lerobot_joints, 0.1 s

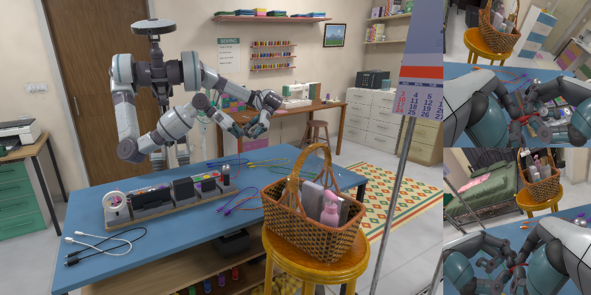R joints 57 -1 -64 114 20 -82 98, 477 386 206, -19 72 -66, 98 6 -21, 0, tips 24 49 134, 27 71 136, 8 54 93. L joints -15 57 34 120 99 -60 32, 476 403 192, -7 -80 -60, -97 -9 22, 0, tips 24 -44 133, 27 -68 136, 9 -56 79. Torso joints 518. Base. Camera 1617 83 576, -92 16 -35, 19 98 -4
{"right_j1.pos": 56.6, "right_j2.pos": -1.3, "right_j3.pos": -63.8, "right_j4.pos": 113.6, "right_j5.pos": 19.5, "right_j6.pos": -81.8, "right_j7.pos": 97.7, "right_grip.pos": 0, "right_thumb_x.pos": 23.8, "right_thumb_y.pos": 48.6, "right_thumb_z.pos": 133.6, "right_index_x.pos": 27.0, "right_index_y.pos": 70.9, "right_index_z.pos": 136.0, "right_middle_x.pos": 8.0, "right_middle_y.pos": 54.3, "right_middle_z.pos": 92.9, "left_j1.pos": -14.9, "left_j2.pos": 57.2, "left_j3.pos": 33.6, "left_j4.pos": 120.4, "left_j5.pos": 98.7, "left_j6.pos": -60.1, "left_j7.pos": 32.2, "left_grip.pos": 0, "left_thumb_x.pos": 24.3, "left_thumb_y.pos": -43.7, "left_thumb_z.pos": 133.3, "left_index_x.pos": 27.3, "left_index_y.pos": -67.9, "left_index_z.pos": 135.8, "left_middle_x.pos": 9.0, "left_middle_y.pos": -55.6, "left_middle_z.pos": 79.1, "t1.pos": 517.9, "forward.pos": 0.0, "left.pos": 0.0, "turn_left.pos": 0.0}

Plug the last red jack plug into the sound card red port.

{"right_j1.pos": 56.6, "right_j2.pos": -1.3, "right_j3.pos": -63.9, "right_j4.pos": 113.5, "right_j5.pos": 19.5, "right_j6.pos": -81.8, "right_j7.pos": 97.7, "right_grip.pos": 0, "right_thumb_x.pos": 24.8, "right_thumb_y.pos": 51.2, "right_thumb_z.pos": 131.7, "right_index_x.pos": 28.1, "right_index_y.pos": 66.1, "right_index_z.pos": 134.1, "right_middle_x.pos": 9.0, "right_middle_y.pos": 53.3, "right_middle_z.pos": 89.0, "left_j1.pos": -14.9, "left_j2.pos": 57.2, "left_j3.pos": 33.6, "left_j4.pos": 120.5, "left_j5.pos": 98.7, "left_j6.pos": -60.1, "left_j7.pos": 32.3, "left_grip.pos": 0, "left_thumb_x.pos": 25.4, "left_thumb_y.pos": -49.6, "left_thumb_z.pos": 131.1, "left_index_x.pos": 28.3, "left_index_y.pos": -60.9, "left_index_z.pos": 131.8, "left_middle_x.pos": 8.9, "left_middle_y.pos": -55.6, "left_middle_z.pos": 79.5, "t1.pos": 517.9, "forward.pos": 0.0, "left.pos": 0.1, "turn_left.pos": 0.0}
